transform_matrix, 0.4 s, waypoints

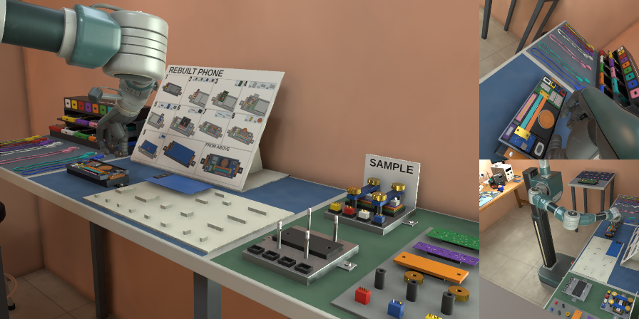R 556 99 52, 2 -1 -100, -2 100 -1, 16, tips 17 25 106, 17 69 108, 6 43 74, -10 40 66, -22 39 59. Base. Camera -48 -876 332, 72 65 -25, 68 -74 1
matrix: -1.000 -0.018 0.024 0.556 -0.018 1.000 -0.006 0.099 -0.024 -0.006 -1.000 0.052; gripper: 0.016; thumb: 0.017 0.025 0.106; index: 0.017 0.069 0.108; middle: 0.006 0.043 0.074; ring: -0.010 0.040 0.066; little: -0.022 0.039 0.059
base: 0.000 0.000 0.000

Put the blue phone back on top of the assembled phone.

matrix: -1.000 -0.009 0.007 0.609 -0.009 1.000 0.000 0.001 -0.007 0.000 -1.000 0.038; gripper: 0.012; thumb: 0.017 0.027 0.106; index: 0.017 0.064 0.107; middle: 0.007 0.043 0.075; little: -0.021 0.039 0.059
